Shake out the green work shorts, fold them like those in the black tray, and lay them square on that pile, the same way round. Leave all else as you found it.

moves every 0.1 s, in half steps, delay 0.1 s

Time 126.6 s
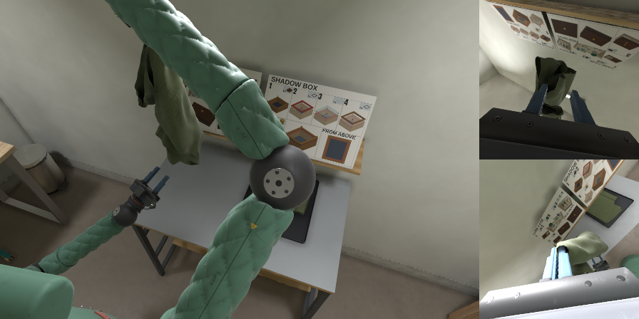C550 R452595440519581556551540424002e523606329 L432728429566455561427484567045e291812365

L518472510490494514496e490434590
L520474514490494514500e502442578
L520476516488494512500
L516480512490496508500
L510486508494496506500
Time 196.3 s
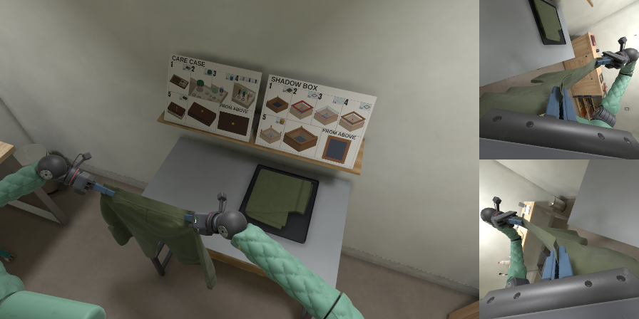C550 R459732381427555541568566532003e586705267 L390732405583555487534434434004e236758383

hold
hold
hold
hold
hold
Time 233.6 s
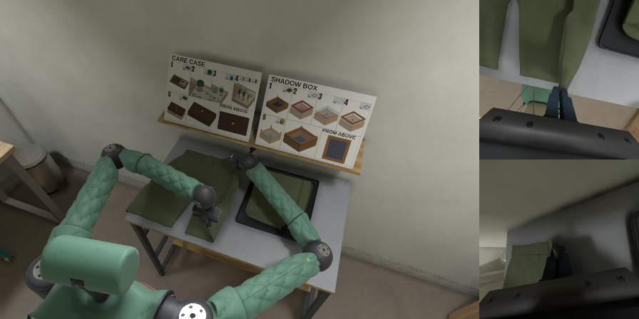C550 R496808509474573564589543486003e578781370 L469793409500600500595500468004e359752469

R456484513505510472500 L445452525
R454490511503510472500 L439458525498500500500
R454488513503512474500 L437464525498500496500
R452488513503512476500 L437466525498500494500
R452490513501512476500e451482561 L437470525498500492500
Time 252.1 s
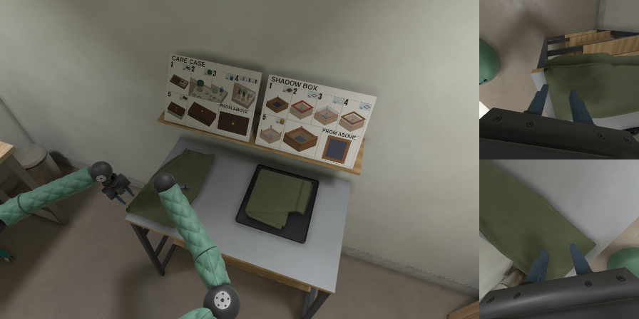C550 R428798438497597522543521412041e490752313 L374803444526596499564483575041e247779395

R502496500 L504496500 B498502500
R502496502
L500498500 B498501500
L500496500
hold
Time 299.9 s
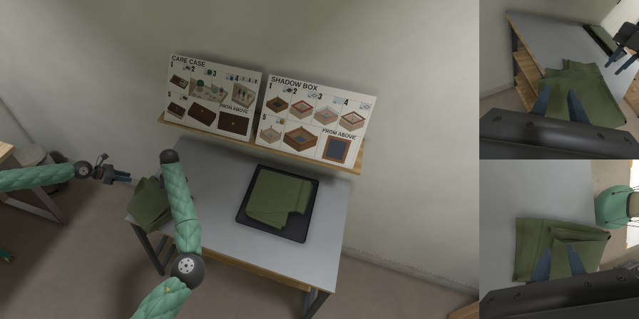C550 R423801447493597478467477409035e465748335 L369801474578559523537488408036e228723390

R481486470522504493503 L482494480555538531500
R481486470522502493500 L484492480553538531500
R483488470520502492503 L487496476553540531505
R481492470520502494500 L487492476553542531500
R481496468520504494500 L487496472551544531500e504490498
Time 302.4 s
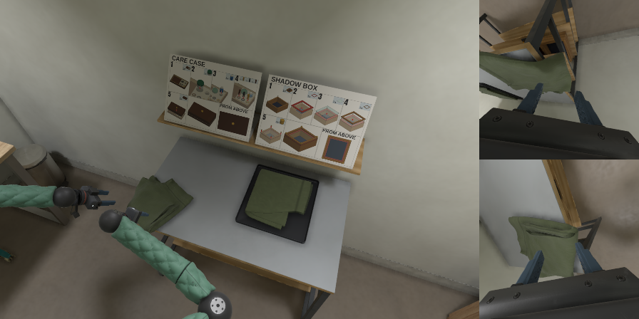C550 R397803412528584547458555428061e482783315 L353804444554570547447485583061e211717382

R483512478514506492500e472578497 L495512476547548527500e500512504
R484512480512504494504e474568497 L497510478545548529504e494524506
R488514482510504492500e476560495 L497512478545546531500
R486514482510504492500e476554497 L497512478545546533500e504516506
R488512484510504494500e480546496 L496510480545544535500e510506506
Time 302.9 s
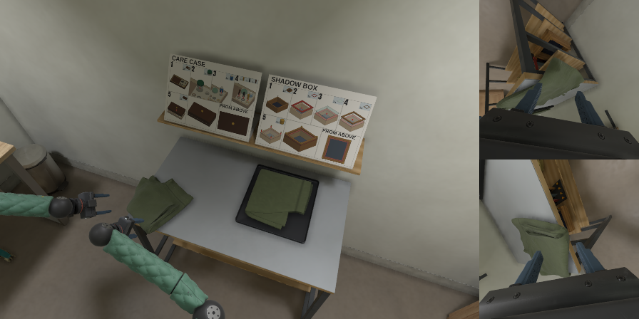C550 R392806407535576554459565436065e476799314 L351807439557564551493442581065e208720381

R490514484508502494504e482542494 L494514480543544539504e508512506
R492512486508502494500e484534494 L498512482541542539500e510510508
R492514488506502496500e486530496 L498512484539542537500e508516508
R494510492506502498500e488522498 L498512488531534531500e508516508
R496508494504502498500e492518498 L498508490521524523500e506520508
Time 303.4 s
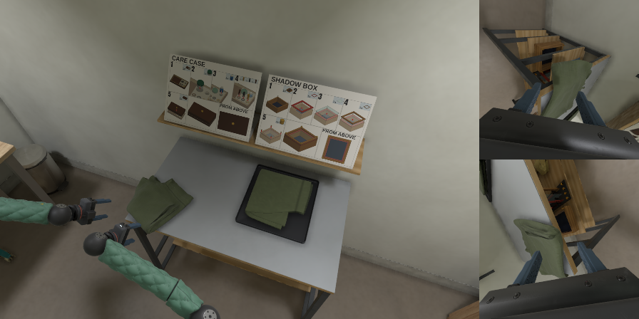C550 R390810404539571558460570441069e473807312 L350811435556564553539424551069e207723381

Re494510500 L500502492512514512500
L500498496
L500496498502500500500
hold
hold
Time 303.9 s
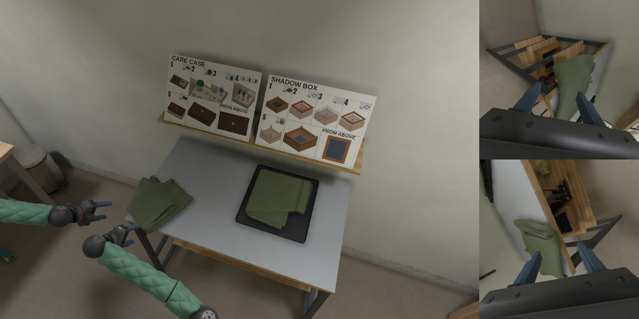C550 R390811404540571559460571442069e472808312 L350812435555564553546423544069e207724381

R506500500500500500505
R512504504500498500514
R522508511
R528512515500498500508
R530514519
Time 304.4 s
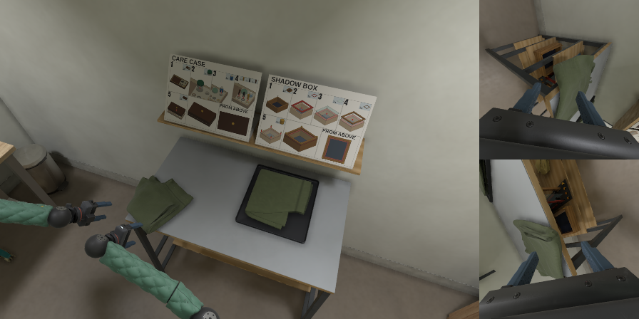C550 R393812406539571559461571441091e474808310 L350812435555564553546423545069e207724381

R532516521500498500500
R529516523
R529516525502500500503
R525516527502500500500
R525514529
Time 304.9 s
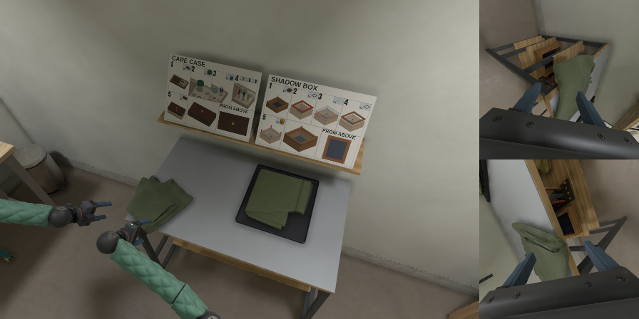C550 R400817412539570559461571441094e477808307 L350812435555564553546423545069e207724381

R523514529e502496500
R521512529502500498500
R515508522
R510504514502500500487
R504494504
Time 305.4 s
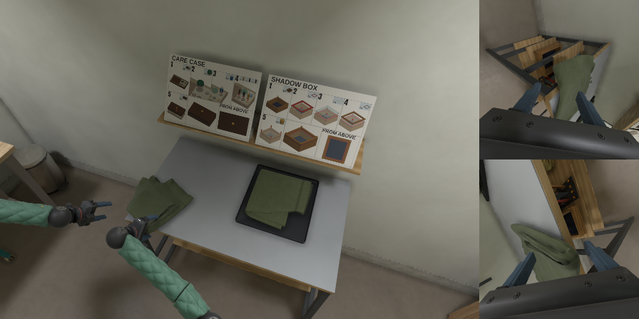C550 R405821419539570560462572441094e478808307 L350812435555564553546423545069e207724381

R498488496502500500475
R494484490
R494484488500500500487
R496484490
R496486490500500500489
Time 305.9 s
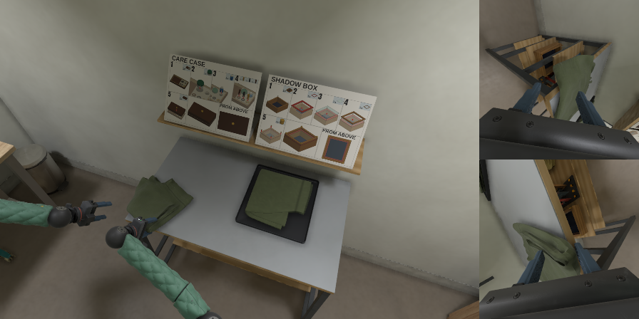C550 R404818418539569560462572442055e477807307 L350812435555564553546423545069e207724381

R496490492
R498492492500500500490
R498494494
R498498494500500500490
R498500496500500500490
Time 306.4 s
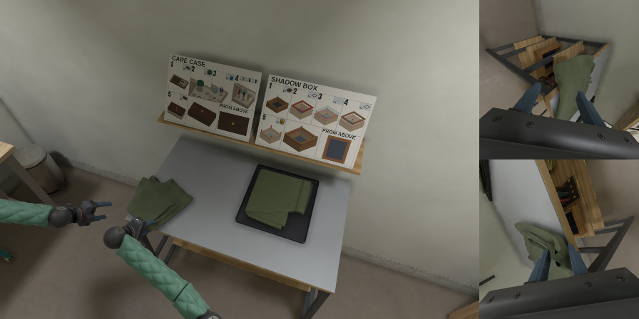C550 R403817417539569560462572442025e477807307 L350812435555564553546423545069e207724381

R500502496500500500490
R500500496500500500490
R500500496500500500492
R500498498500500500492
hold
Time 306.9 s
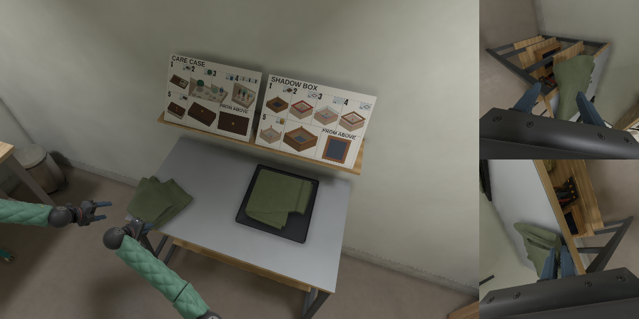C550 R403818417539570560462572442007e477807307 L350812435555564553546423545069e207724381

hold
hold
R506496494500498500500
R510496492
R518498488502496500500
R522498485502492500500
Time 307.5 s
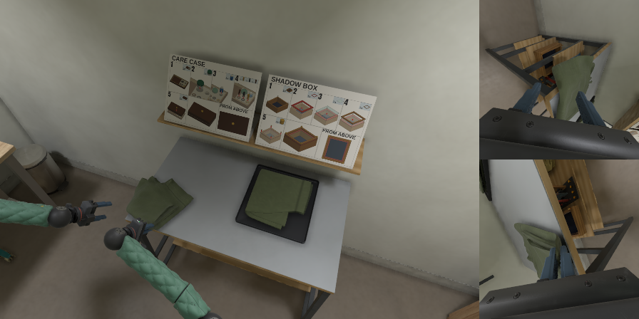C550 R405818416539569561463572441007e479807305 L350812435555564553546423545069e207724381

R526498483502492500500
R528498483500492500500e527490471
R526498485500490500500
R528496485502490498500
R528498483502490500500
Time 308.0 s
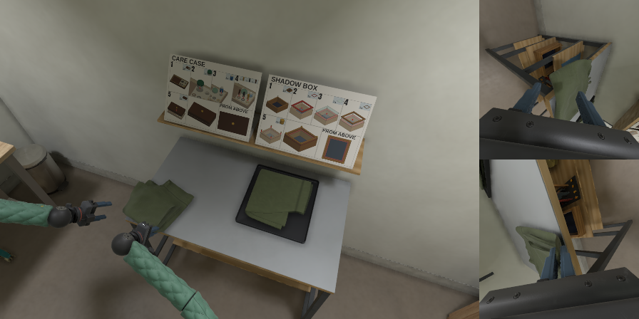C550 R411818412534569565469573439007e487805296 L350812435555564553546423545069e207724381

R528498485500492500500
R528498485500490500500
R528498485502490500500
R530496485502490500500
R528498485502490500500
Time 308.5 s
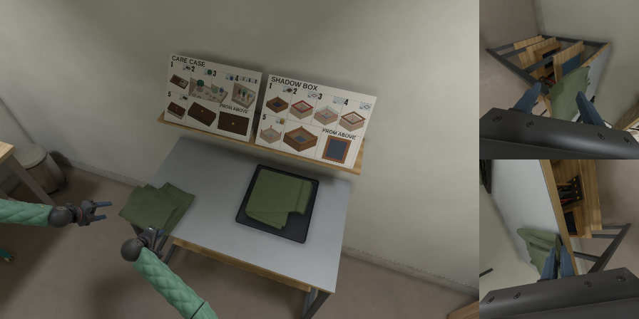C550 R419818408527568568474573437007e494803287 L350812435555564553546423545069e207724381

R528498485500490498500e525488467
R528498485500490498500e525484469
R528496487500488500500
R528498487502488500500
R526498487502488500500
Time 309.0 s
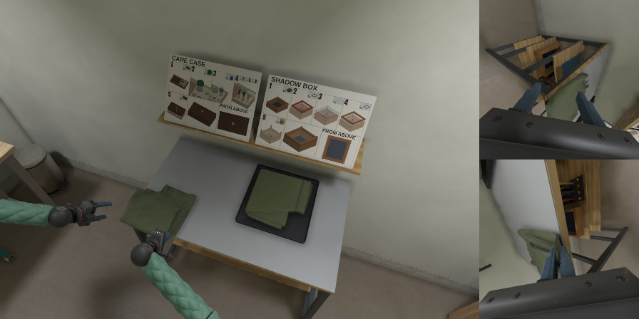C550 R426818405521567571481574435007e500799277 L350812435555564553546423545069e207724381

R524498487502490500500
R520496490500492500500
R514496492500494500500
R506496496
hold
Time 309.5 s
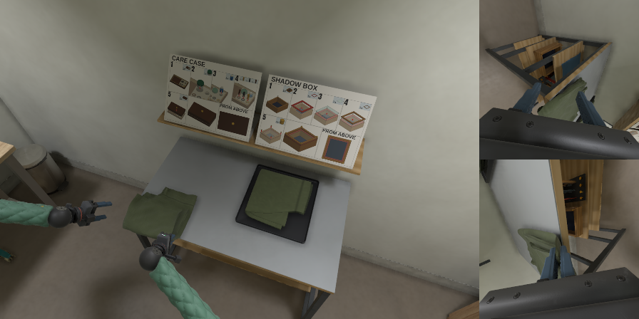C550 R430818404517567572485574435007e504797270 L350812435555564553546423545069e207724381

hold
hold
hold
hold
R498498500
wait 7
L502500488504498498500
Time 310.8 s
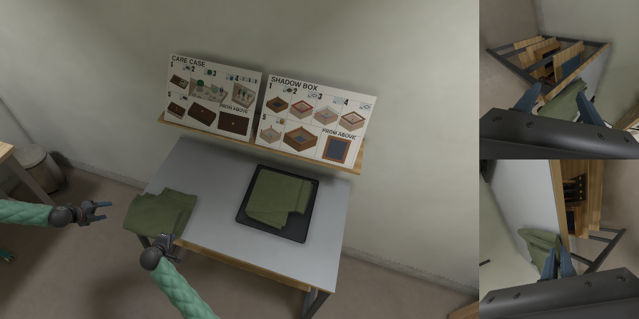C550 R430819404517567572485574435007e504797270 L350812435555564553546423545069e207724381

L507500476506498494500
L511504460510496490500
L513504450516494488500
L515508442518492486500
R500496498 L519508440520492482500
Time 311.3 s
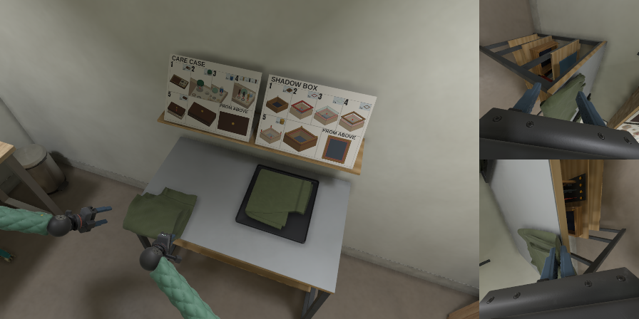C550 R430819404517567572485574435007e504797270 L352813426557555561539417539069e204738382

L523510439522492481500
Re496504506 L527512441522490481500e528584517
L533510453522490481500
L541512465524490481500
L545514475524490481500
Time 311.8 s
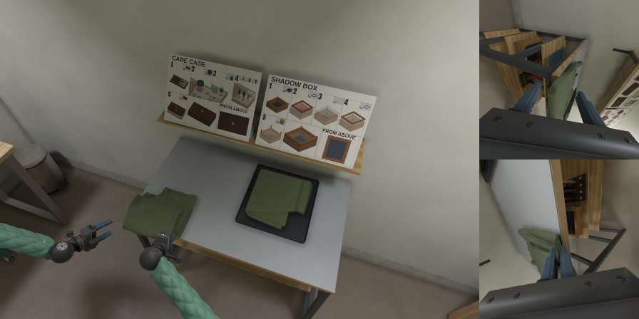C550 R430818404517567572485574435007e504797270 L360817412559531575520405523069e210759386

L548514483524490481500e567580522
L548514489522490481500e570572520
L546514493522492483500e570566516
L538510497518494486500e556552511
L526508499512496490500e542536507
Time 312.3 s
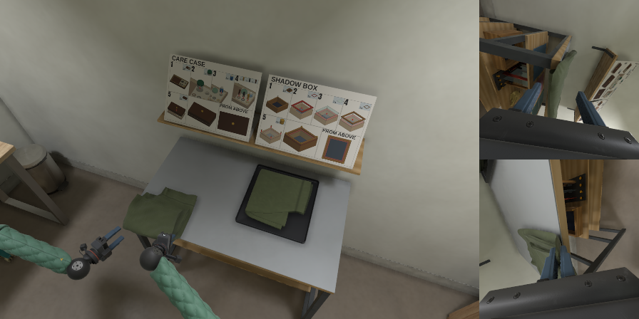C550 R430819404517567572485574435007e504797270 L371821410556508583505400506069e226776390

L512502500
hold
L498496500
hold
hold
hold
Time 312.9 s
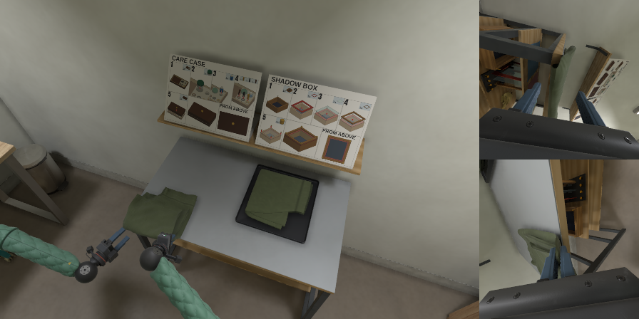C550 R430819404517567572485574435007e504797270 L374822410555504584502400503069e228777390

L496498500
L494498500
hold
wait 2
L502498504
L506498508
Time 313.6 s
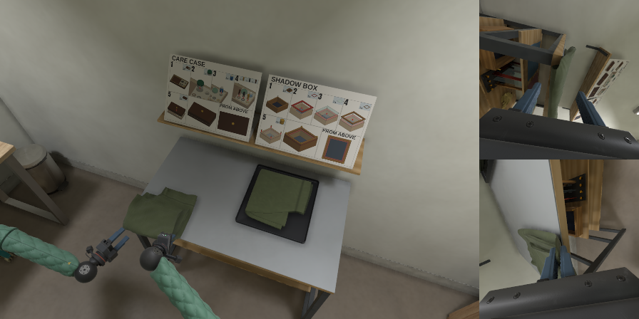C550 R430818404517567572485574435007e504797270 L374822411555504584502400503069e228777390

L512498516
L513498522
L515498526
L517496528e522498507
L517496528e524494509
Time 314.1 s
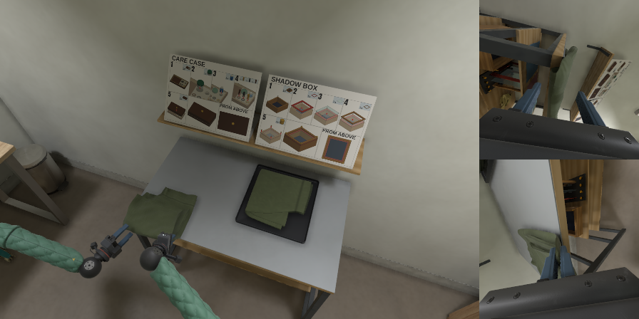C550 R430818404517567572485574435007e504797270 L379822418555504584502400503069e231777391

L515496524
L512500518
L508496514
hold
hold
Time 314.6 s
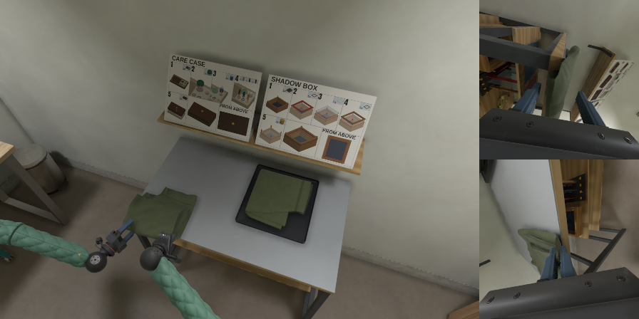C550 R430818404517567572485574435007e504797270 L381822422555504584502400503069e234777392

L498498498
L498498500500500500481
hold
hold
hold
L498496498502500500482
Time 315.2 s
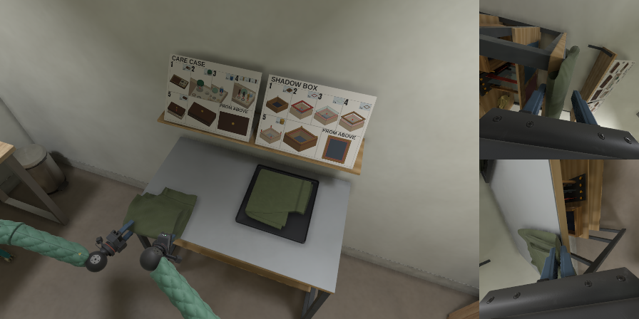C550 R430818404517567572485574435007e504797270 L381822422555504584502400503050e234777392

hold
L498496498
hold
L498496498500500498490
L498496498500500498490
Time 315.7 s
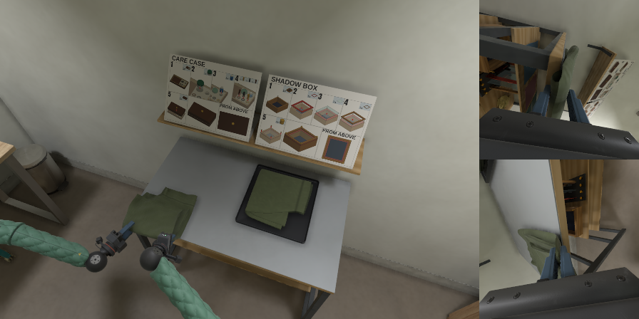C550 R430818404517567572485574435007e504797270 L381822422555503584502400502022e234777392

L498494500500500500490
L498494500500500500490
L498494498500500500494
L498496498500500500494
hold
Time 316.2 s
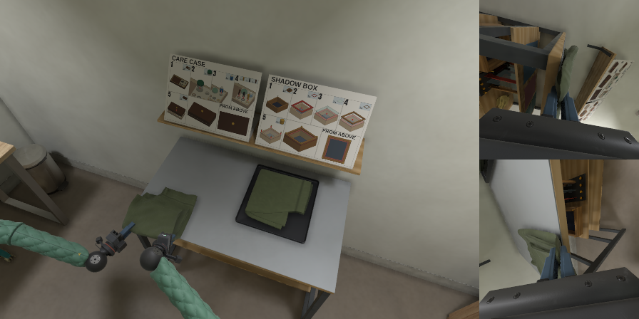C550 R430818404517567572485574435007e504797270 L381821422555503584502400503009e234777392

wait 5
R498494498 L498494498496500502500
R498490500 L498488498492500502500
R498482500498500500500e498490514 L498478500486500504500
R498476500496500500500 L498472500480500506500
R500470500494500502500 L498464500476500509500e500448508
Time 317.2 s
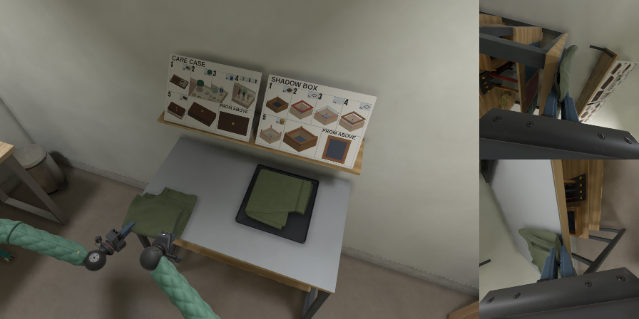C550 R430816404516568572485573434007e504795272 L381818422555512583505401512009e232772393

R500466500494500502500 L496460500472500509500e500438508
R500460500492500502500 L498454498470500511500
R498458498492500502500 L496454496468498511500
R498456498490500504500 L498450496468500511500
R496454498490500504500 L496450496468500511500
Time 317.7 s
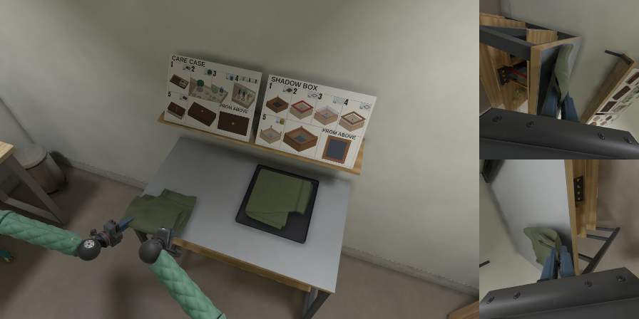C550 R431807404515573567483568429007e504791275 L381808422552539576514408537009e231755394

R496452498488500504500e495476528 L496446496468500511500
R496450496488500504500e495472528 L496444496468500511500
R498448494488500504500 L496448496470500509500
R498448494486502504500 L496448494468500509500
R496446496484502504500 L496446494468500511500e510436496
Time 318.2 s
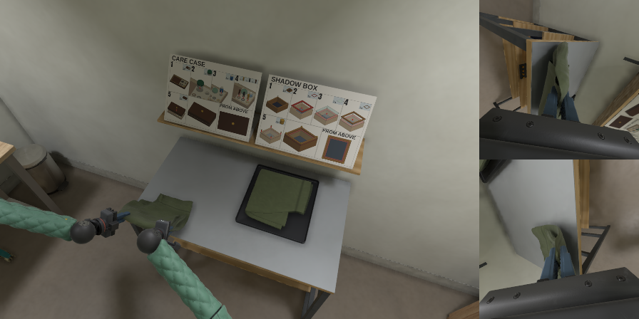C550 R430796403512580559481560423007e504784280 L381796421548560564521422558008e231738393

R496444496482500506500 L496444494468500511500e514440496
R496442492482500506500 L496442492468500511500e514448496
R496440492482500506500 L496442492468500511500e514456496
R494436492480500506500 L496436492470500511500e516460496
R496430494480500506500 L494432492470500509500e518464496
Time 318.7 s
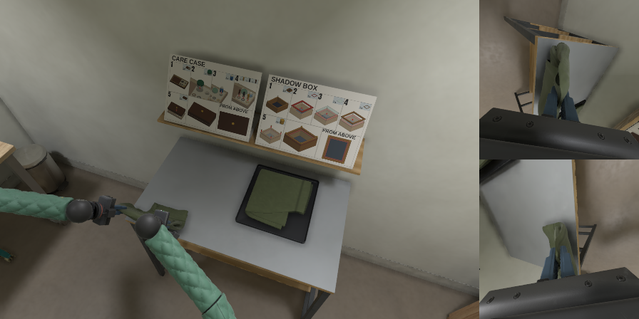C550 R430783402508588546478547414007e502776288 L380783420541580544528443577008e233723391

R494426492482500506500 L494428490470500509500e518470498
R494426490482500506500 L494428490474500509500
R494426486484500506500e487454534 L494428486476500509500
R492428484484500506500e500430518 L492426484478500507500
R492428480486500506500e506408506 L490428480480500506500
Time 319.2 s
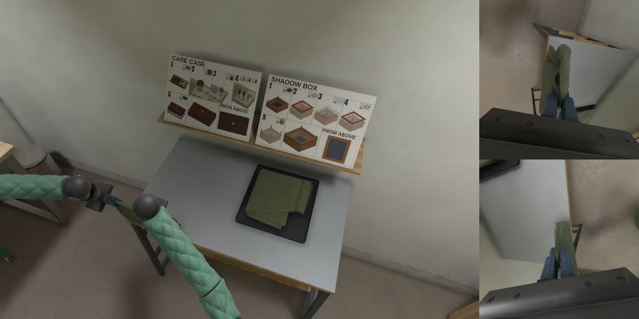C550 R429765400503595531476531408007e501764295 L380765417534591524532465588008e236714390

R491424476486500504500e504398504 L491426476482500506500
R489428476486500504500e502404500 L489430474482500506500e516492502
R489430476488500504500e498406498 L489430476484500506500e518480498
R491440478490500504500e498420494 L489444478486500506500
R492448480492500504500e496436496 L492448482490500504500
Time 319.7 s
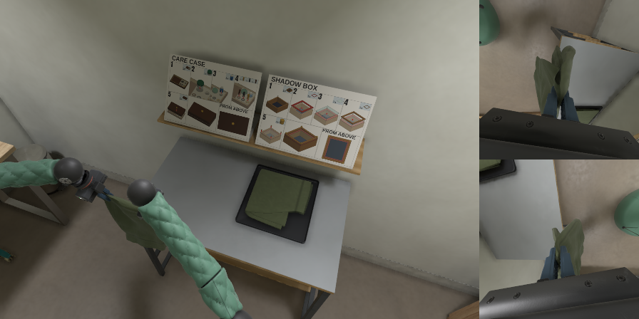C550 R427747394499598519475518405007e502738293 L377747411528596508533482593008e237707388

R494460484492500502500e494452500 L494460484494500502500
R494472490e494472504 L494472490496500502500
R496484494498500500500e494484506
L496492498
R498496498
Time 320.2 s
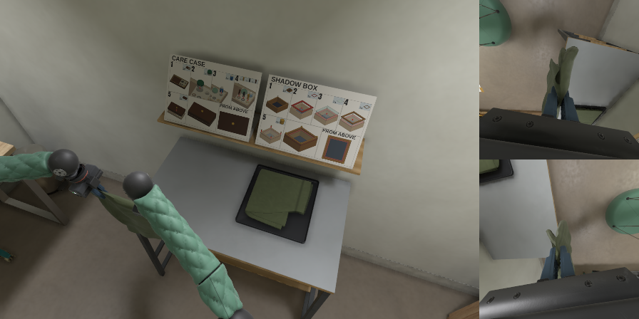C550 R426741392497599515475514404007e502730291 L377741409527596505533486593008e238705388

hold
hold
hold
R496496498 L496494498
hold
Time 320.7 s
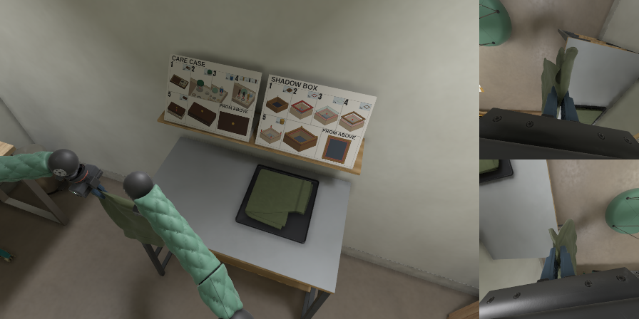C550 R426741392497599516475514404007e502730291 L377741409527596505533486593008e238705388

hold
R496496498
hold
hold
hold
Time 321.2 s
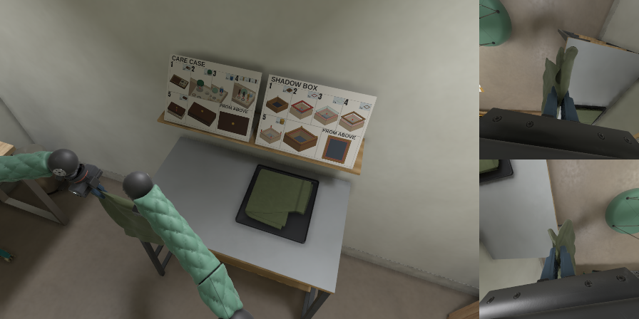C550 R426741392497599516475514404007e502730291 L377741409527596505533486593008e238705388

hold
hold
hold
hold
hold
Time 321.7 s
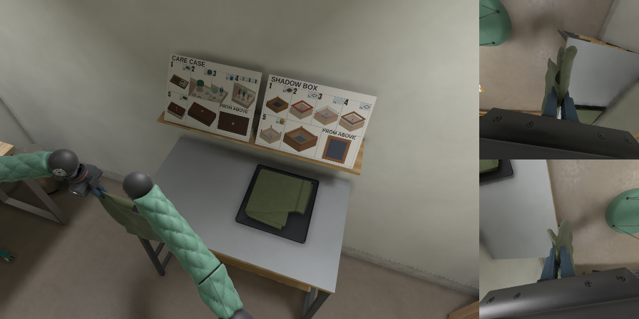C550 R426741392497599516475514404007e502730291 L377741409527596505533486593008e238705388

hold
hold
hold
hold
hold
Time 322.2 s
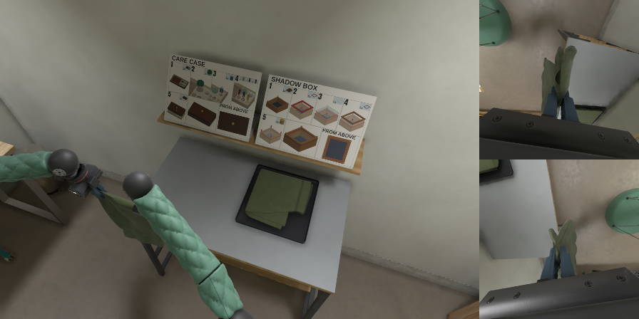C550 R426741392497599516475514404007e502730291 L377741409527596505533486593008e238705388

hold
hold
hold
hold
B500499500
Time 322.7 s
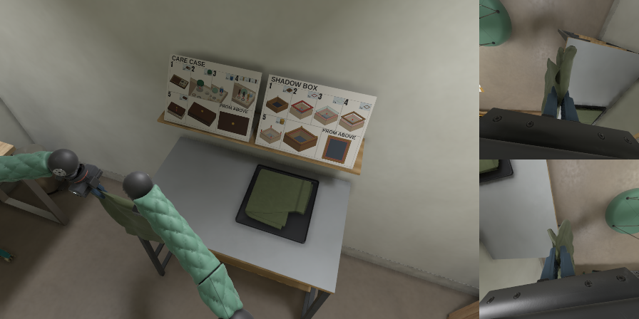C550 R426741392497599516475514404007e502730291 L377741409527596505533486593008e238705388

B502496500
B505491500
B508485500
B510479500
B512473500
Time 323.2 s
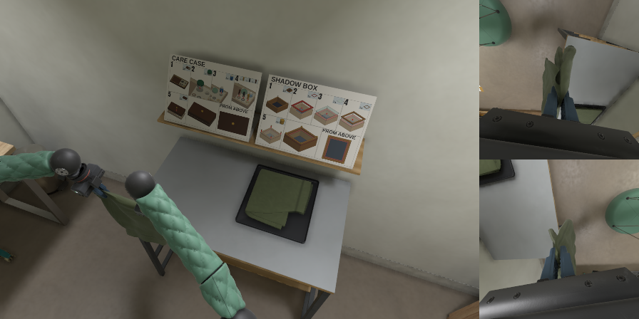C550 R432741393498599515475514404007e508730292 L382741410527596505533486593008e244705389

R502496496 B515468500
B517464500
L500496496 B519459499
B521454499
B524449500
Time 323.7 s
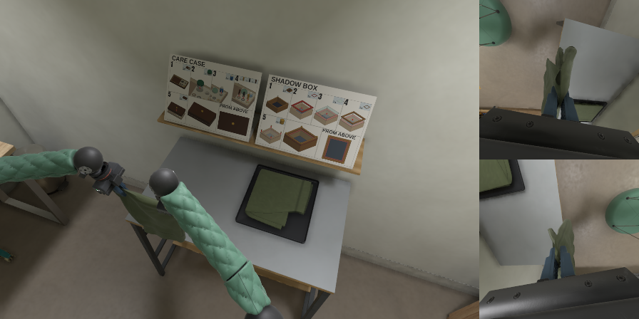C550 R450741395498599516475514404007e530730295 L401741412527596505534486593008e266705391

R504498498 B526447500
B527444499
B528440499
B529438500
B531435500
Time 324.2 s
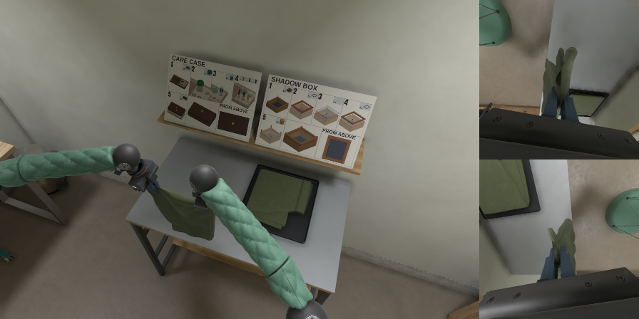C550 R486741400497599516475514404007e562730299 L436741417527596505534486593008e298705395

B532433499
B532432499
B533431499
B533431500
B532433500
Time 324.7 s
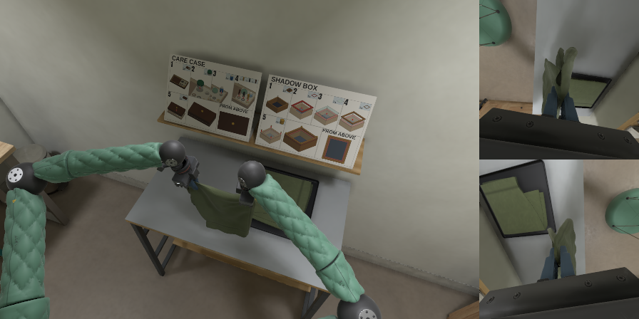C550 R521741404497599516474514404007e600730303 L471741421527596505534486593008e336705400

B532432499
B531434499
B530435499
B529438500
B529441500
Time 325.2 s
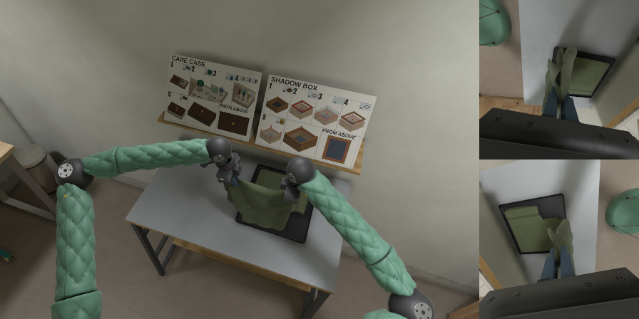C550 R558741408497599516474514404007e637730307 L509741425527596505534486593008e373705405

B527444500
B526445499
B524450500
B522455500
B519460499
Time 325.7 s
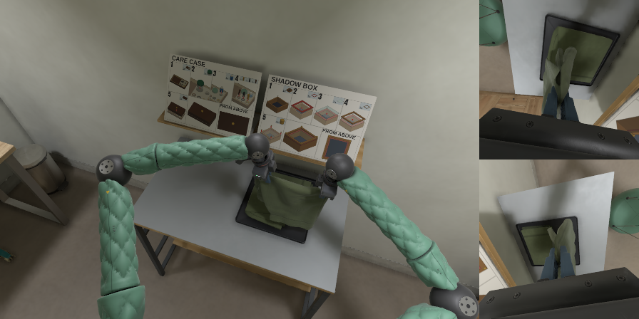C550 R589741412497599516474514404007e666730311 L540741429527596505534486593008e402705409

B517463499
B515469500
B512474500
B509479500
B507485500
